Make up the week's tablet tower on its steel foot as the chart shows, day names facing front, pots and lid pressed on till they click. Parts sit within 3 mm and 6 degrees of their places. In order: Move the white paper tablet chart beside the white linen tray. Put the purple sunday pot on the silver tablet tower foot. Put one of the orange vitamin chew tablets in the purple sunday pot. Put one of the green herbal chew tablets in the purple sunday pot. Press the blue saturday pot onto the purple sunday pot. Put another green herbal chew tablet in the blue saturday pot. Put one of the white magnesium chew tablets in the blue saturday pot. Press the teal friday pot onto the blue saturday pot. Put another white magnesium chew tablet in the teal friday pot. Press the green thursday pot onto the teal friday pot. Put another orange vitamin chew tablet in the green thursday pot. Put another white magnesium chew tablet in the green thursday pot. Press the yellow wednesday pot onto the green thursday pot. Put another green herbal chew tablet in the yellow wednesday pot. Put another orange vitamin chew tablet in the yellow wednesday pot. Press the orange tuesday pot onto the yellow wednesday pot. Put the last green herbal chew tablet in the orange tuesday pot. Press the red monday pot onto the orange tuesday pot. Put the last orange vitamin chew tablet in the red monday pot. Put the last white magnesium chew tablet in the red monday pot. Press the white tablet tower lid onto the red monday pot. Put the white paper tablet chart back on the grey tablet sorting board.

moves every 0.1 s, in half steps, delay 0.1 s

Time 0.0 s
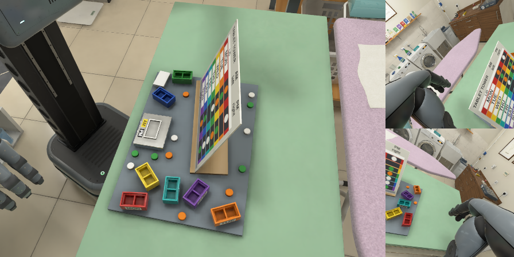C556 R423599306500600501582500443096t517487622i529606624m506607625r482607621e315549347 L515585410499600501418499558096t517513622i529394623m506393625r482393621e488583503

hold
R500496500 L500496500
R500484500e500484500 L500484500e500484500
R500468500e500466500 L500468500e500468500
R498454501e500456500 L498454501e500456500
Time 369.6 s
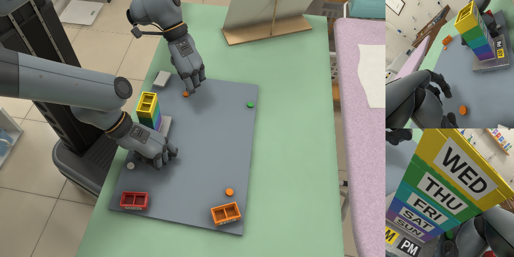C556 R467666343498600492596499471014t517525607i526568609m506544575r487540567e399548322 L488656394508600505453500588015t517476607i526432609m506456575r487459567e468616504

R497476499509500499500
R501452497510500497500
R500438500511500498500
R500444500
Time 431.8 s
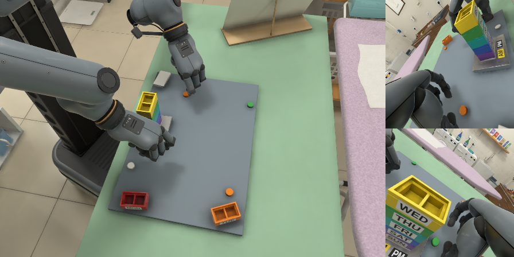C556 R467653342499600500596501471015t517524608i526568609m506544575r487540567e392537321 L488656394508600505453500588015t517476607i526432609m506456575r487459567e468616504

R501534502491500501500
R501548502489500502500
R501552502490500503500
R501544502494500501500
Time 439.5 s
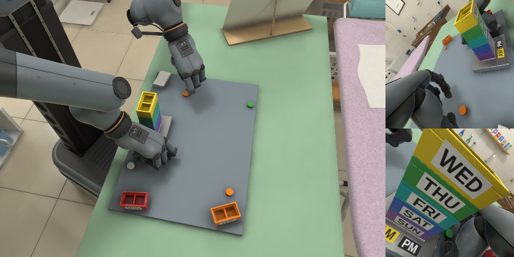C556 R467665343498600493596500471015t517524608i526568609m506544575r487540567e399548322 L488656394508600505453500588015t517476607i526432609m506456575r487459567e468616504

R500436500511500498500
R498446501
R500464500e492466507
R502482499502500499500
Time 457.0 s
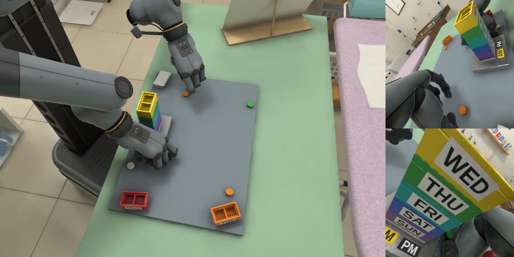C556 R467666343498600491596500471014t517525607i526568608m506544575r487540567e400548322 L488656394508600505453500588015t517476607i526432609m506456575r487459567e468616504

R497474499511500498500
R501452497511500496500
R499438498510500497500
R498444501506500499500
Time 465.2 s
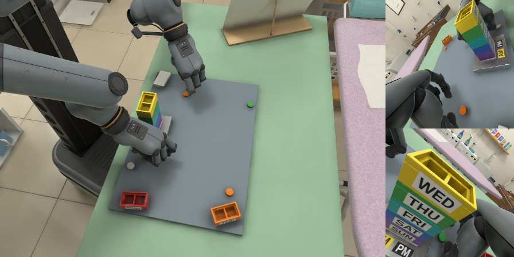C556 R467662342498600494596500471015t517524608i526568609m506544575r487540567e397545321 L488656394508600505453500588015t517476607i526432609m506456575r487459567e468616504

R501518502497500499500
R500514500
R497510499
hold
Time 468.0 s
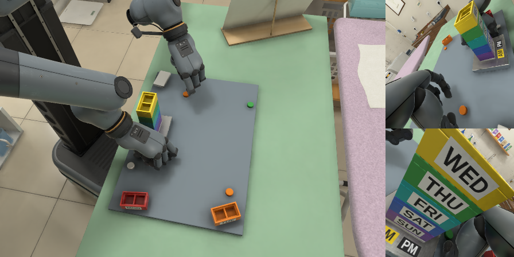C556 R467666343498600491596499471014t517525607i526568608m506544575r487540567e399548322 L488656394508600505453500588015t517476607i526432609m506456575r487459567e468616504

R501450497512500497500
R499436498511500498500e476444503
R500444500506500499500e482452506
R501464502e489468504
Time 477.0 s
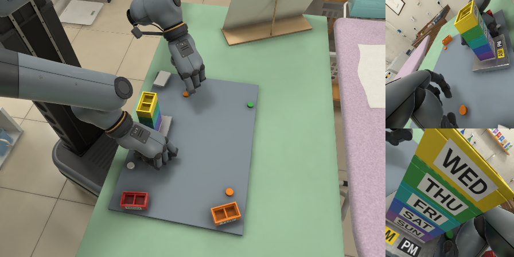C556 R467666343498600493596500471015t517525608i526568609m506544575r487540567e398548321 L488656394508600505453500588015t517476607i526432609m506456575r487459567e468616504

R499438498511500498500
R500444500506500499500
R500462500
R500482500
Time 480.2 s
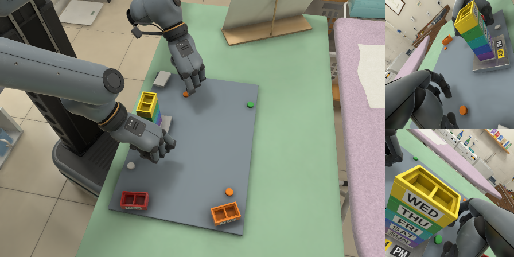C556 R467658342498600496596501471015t517524608i526568609m506544575r487540567e395540322 L488656394508600505453500588015t517476607i526432609m506456575r487459567e468616504

R500544500491500501500
R498530501
R500518500497500499500
R500512500
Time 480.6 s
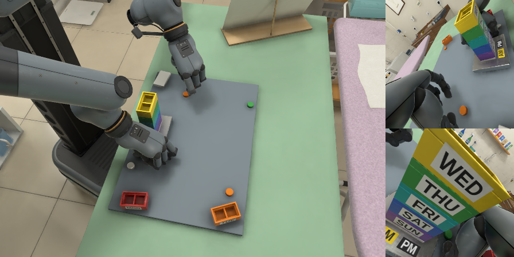C556 R467666343497600491596500471015t517524608i526568609m506544575r487540567e399547322 L488656394508600505453500588015t517476607i526432609m506456575r487459567e468616504

R497510499
hold
hold
R497494499505500501500
R499476498512500500500
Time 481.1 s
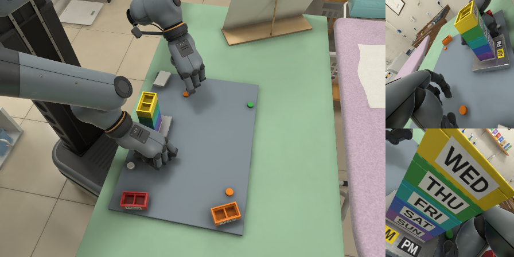C556 R467666342498600491596499471014t517525607i526568608m506544575r487540567e399548322 L488656395508600505453500588015t517476607i526432609m506456575r487459567e468616504

R501452497512500497500
R500436500510500497500e472446500
R498444501506500499500e482452506
R500462500
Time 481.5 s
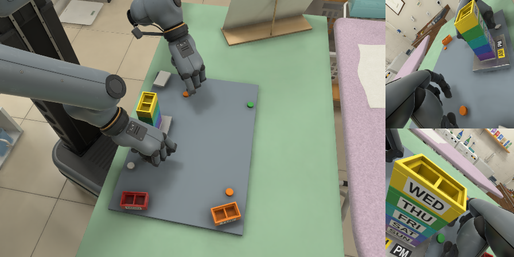C556 R467658342499600499596500471015t517524608i526569609m506544575r487540567e395541321 L488656394508600505453500588015t517476607i526432609m506456575r487459567e468616504

R502484499
R502496499
hold
hold
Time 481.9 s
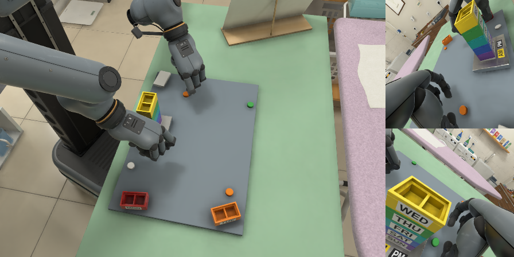C556 R467653342499600500596501471015t517524608i526569609m506544575r487540567e393537322 L488656394508600505453500588015t517476607i526432609m506456575r487459567e468616504

R498516501496500500500
R499534503491500501500
R501550502489500502500
R501554502490500503500
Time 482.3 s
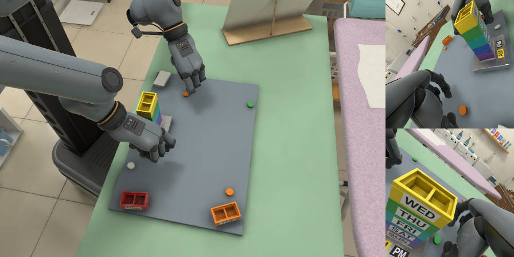C556 R467656342499600497596500471015t517524608i526569609m506544575r487540567e395540322 L488656394508600505453500588015t517476607i526432609m506456575r487459567e468616504

R500544500494500501500
R498528501496500500500
R498518501
R500512500
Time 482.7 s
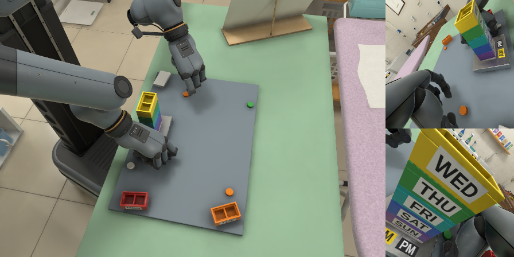C556 R467666342497600492596500471015t517524608i526569609m506544575r487540567e399547322 L489656394508600505453500588015t517476607i526432609m506456575r487459567e468616504

R500510500
hold
hold
R497494499504500500500
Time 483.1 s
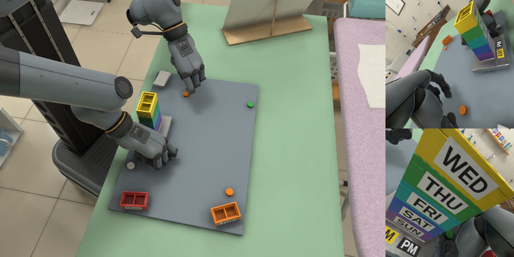C556 R467666342498600491596500471014t517525607i526568608m506544575r487540567e400548322 L488656395508600505453500588015t517476607i526432609m506456575r487459567e468616504

R497476499511500498500
R499450498511500496500
R499436498511500496500
R498446501
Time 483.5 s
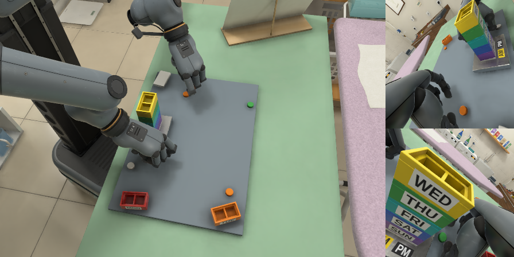C556 R467659342500600498596500471015t517524608i526568609m506544575r487540567e396544321 L489656394508600505453500588015t517476607i526432609m506456575r487459567e468616504

R501464502
R503482501
hold
R499500498
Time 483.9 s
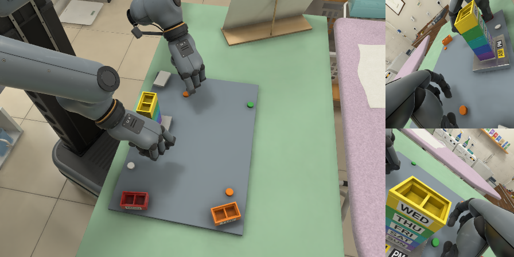C556 R467653343500600500596500471015t517524608i526568609m506544575r487540567e392538321 L488656394508600505453500588015t517476607i526432609m506456575r487459567e468616504

hold
hold
hold
R501516502497500502500
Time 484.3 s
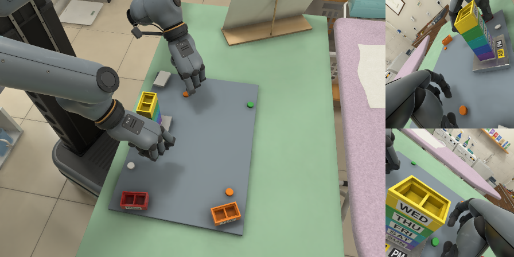C556 R467653342500600500596500471015t517524608i526568609m506544575r487540567e392537321 L488656394508600505453500588015t517476607i526432609m506456575r487459567e468616504

R501536502492500502500
R499550503490500503500
R499554503489500502500
R501544502491500501500
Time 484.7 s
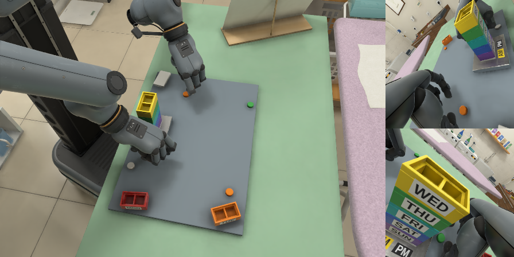C556 R467661343498600494596501471015t517524608i526568609m506544575r487540567e396542321 L488656394508600505453500588015t517476607i526432609m506456575r487459567e468616504

R501528502494500501500
R500518500
R497514499
hold
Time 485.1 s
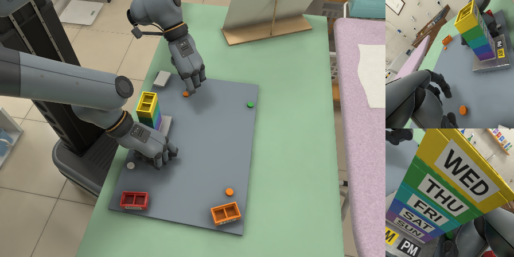C556 R467666343497600491596500471015t517525608i526568609m506544575r487540567e400548322 L488656394508600505453500588015t517476607i526432609m506456575r487459567e468616504

hold
hold
R497494499507500500500
R497476499513500499500i500500501
R499452498512500497500
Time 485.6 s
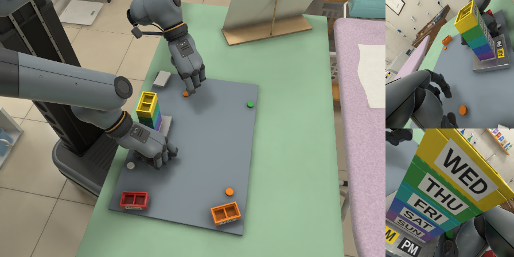C556 R467666343498600493596500471015t517525608i526569609m506544575r487540567e399548322 L488656394508600505453500588015t517476607i526432609m506456575r487459567e468616504

R499438498510500497500
R500444500506500499500
R500462500
R502482499
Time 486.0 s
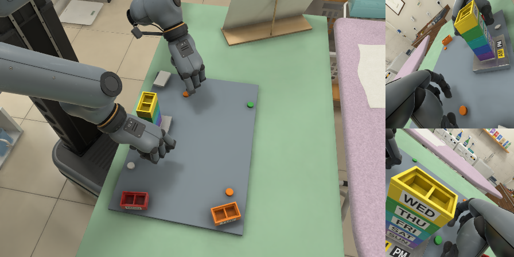C556 R467655342499600500596500471015t517524608i526568609m506544575r487540567e393540321 L488656394508600505453500588015t517476607i526432609m506456575r487459567e468616504

R500496500
hold
hold
R500516500496500500500
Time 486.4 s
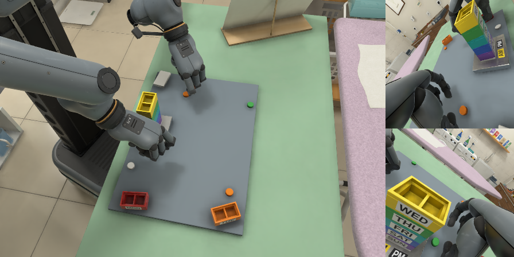C556 R467653342499600500596501471015t517524608i526568609m506544575r487540567e392538321 L488656394508600505453500588015t517476607i526432609m506456575r487459567e468616504

R501534502491500501500
R501550502489500502500
R501554502489500502500
R499544503
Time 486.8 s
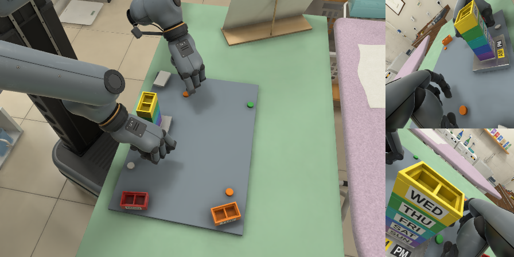C556 R467659342498600495596500471015t517524608i526568609m506544575r487540567e395543321 L488656394508600505453500588015t517476607i526432609m506456575r487459567e468616504

R499528503496500500500
R500518500
R500514500e512508505
R498510501
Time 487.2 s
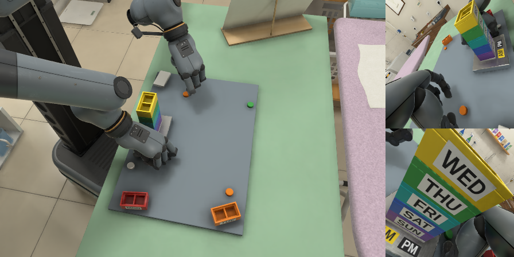C556 R467666343498600491596500471015t517524608i526568609m506544575r487540567e399549321 L488656394508600505453500588015t517476607i526432609m506456575r487459567e468616504

hold
hold
R497494499505500501500
R497476499511500498500
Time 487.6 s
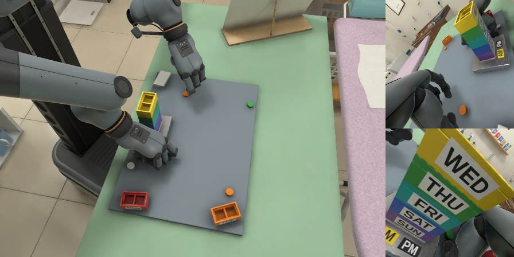C556 R467666343498600491596499471014t517524607i526568608m506544575r487540567e399549322 L488656394508600505453500588015t517476607i526432609m506456575r487459567e468616504

R501452497512500497500
R500436500511498498500
R500444500
R500462500
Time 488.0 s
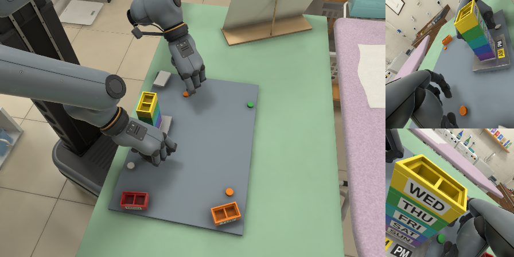C556 R467658343499600499596500471015t517524608i526568609m506544575r487540567e394541321 L488656394508600505453500588015t517476607i526432609m506456575r487459567e468616504

R500482500
hold
hold
hold
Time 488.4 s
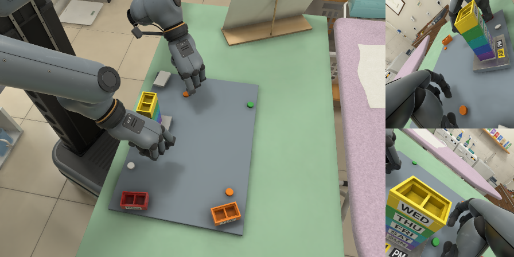C556 R467653343499600500596501472015t517524608i526568609m506544575r487540567e392537322 L488656394508600505453500588015t517476607i526432609m506456575r487459567e468616504

R501516502496500500500
R501534502492500502500
R501550502492500502500
R503554501491500501500
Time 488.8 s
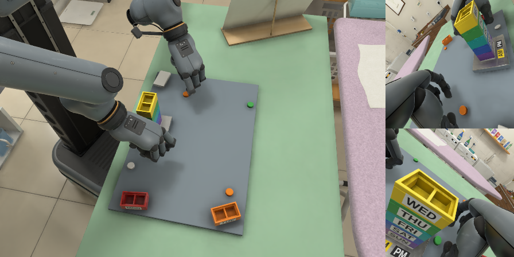C556 R467656343498600497596501472015t517524608i526568609m506544575r487540567e395540322 L488656394508600505453500588015t517476607i526432609m506456575r487459567e468616504

R500544500491502501500
R498528501
R498518501497500499500
R500514500
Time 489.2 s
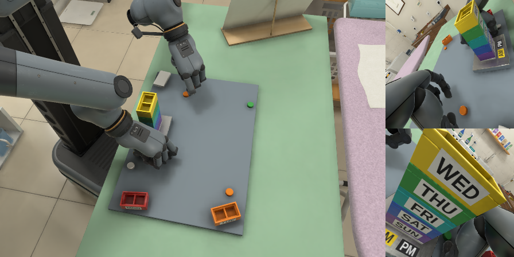C556 R467666343497600492596500471015t517524608i526568609m506544575r487540567e399548322 L488656394508600505453500588015t517476607i526432609m506456575r487459567e468616504

hold
hold
hold
R497494499505500501500
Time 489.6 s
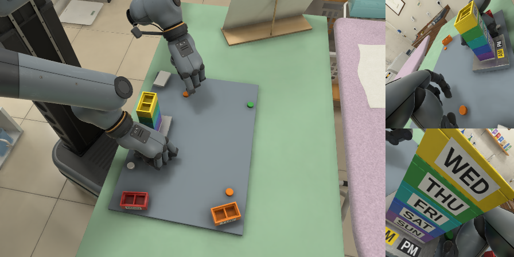C556 R467666343498600491596499471015t517524607i526568608m506544575r487540567e399549322 L488656394508600505453500588015t517476607i526432609m506456575r487459567e468616504

R497476499511500498500
R501450497512500497500e478456499
R499438498511500498500
R500444500506500499500
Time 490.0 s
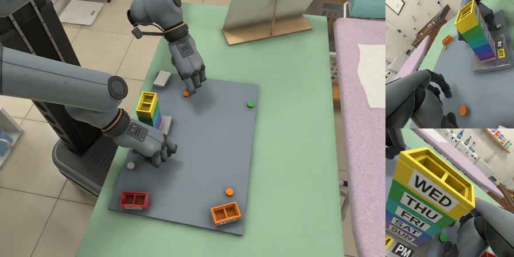C556 R467659342499600498596500471015t517524608i526568609m506544575r487540567e396544321 L489656394508600505453500588015t517476607i526432609m506456575r487459567e468616504

R498464501
R502482499
R502494499
hold
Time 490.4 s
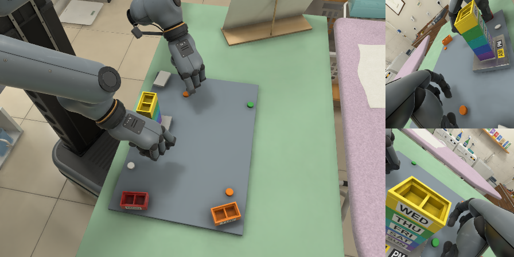C556 R467653342499600500596501471015t517524608i526568609m506544575r487540567e393537322 L488656394508600505453500588015t517476607i526432609m506456575r487459567e468616504

hold
R499516503496500500500
R499536503492500502500
R498550501490500503500
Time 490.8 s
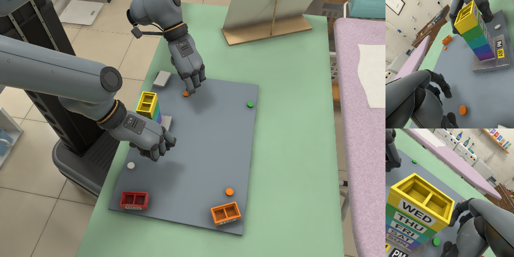C556 R467655343499600498596501471015t517524608i526568609m506544575r487540567e393538322 L488656394508600505453500588015t517476607i526432609m506456575r487459567e468616504

R500554500489500502500
R500544500491500501500
R499528503
R499518503
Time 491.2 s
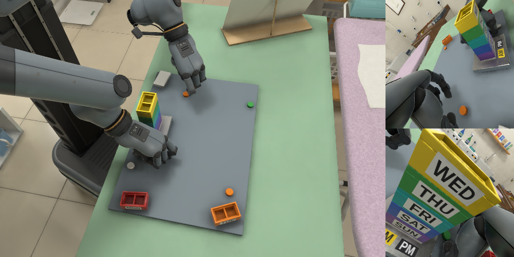C556 R467665343497600492596500471015t517524608i526568609m506544575r487540567e399546322 L489656394508600505453500588015t517476607i526432609m506456575r487459567e468616504

R498514501
R497510499
hold
hold
R497494499504500500500
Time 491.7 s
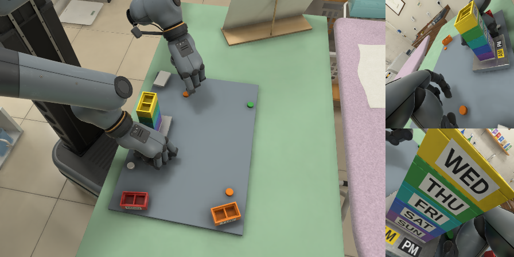C556 R467666343498600491596499471015t517524607i526568608m506544575r487540567e399549322 L488656395508600505453500588015t517476607i526432609m506456575r487459567e468616504

R499476498509500499500
R501452497511500498500
R497438499511500498500e476444503
R498444501508500498500e482452506
